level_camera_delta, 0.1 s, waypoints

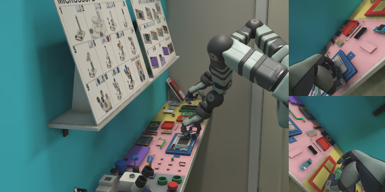R 211 505 1514, 0 100 -1, -96 0 29, 20, tips 14 16 91, 14 62 91, 5 36 62, -9 34 56. L 163 578 1312, 0 100 0, 98 0 -21, 1, tips 14 -28 91, 16 -46 92, 6 -37 54, -8 -36 48. Base. Camera 591, -1 28 96, 100 5 0

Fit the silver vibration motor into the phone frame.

R500500499500500500501t499499499i500500500m500500499r500500500 L500501500500501500503t500502500i500499500m500499498r500500500 B500500500
